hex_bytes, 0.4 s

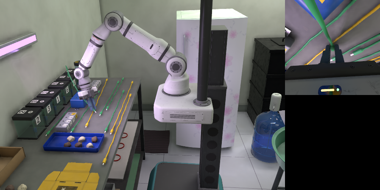R -335 694 1388, 22 95 -22, 69 1 72, 11. Base. Camera 1518, -2 41 91, 100 5 0

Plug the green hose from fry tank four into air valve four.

8A09215F27A09086CFFF0800800800
